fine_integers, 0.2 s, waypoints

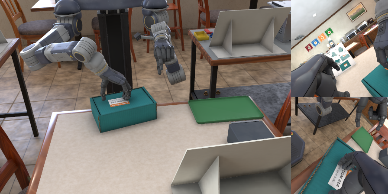R 495 -13 849, 0 -11 -99, -25 96 -10, 67, tips 15 5 125, 22 89 126, 4 86 125, -12 89 122, -28 91 109. L 451 179 931, 62 -6 -78, -79 1 -62, 40, tips 15 -9 125, 15 -84 126, 6 -43 75, -10 -40 66, -22 -39 59. Base. Camera 1527 30 1428, -86 7 -50, 10 99 -4
49513,-1305,84906,3978,-30957,1654,6717,1527,499,12490,2151,8878,12551,401,8553,12454,-1204,8900,12162,-2753,9060,10871,45093,17927,93103,-18289,18828,-6986,3966,1492,-908,12456,1470,-8432,12573,629,-4315,7467,-985,-4044,6594,-2157,-3904,5929,0,0,0

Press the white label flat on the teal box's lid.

49549,-1251,84876,3997,-30931,1697,6971,1519,467,12462,2152,8926,12547,418,8811,12543,-1228,8958,12168,-2755,8993,10862,45068,17894,93128,-18401,18732,-7025,3887,1493,-1014,12442,1446,-8464,12568,627,-4308,7469,-990,-4057,6560,-2135,-3906,5930,9,12,2
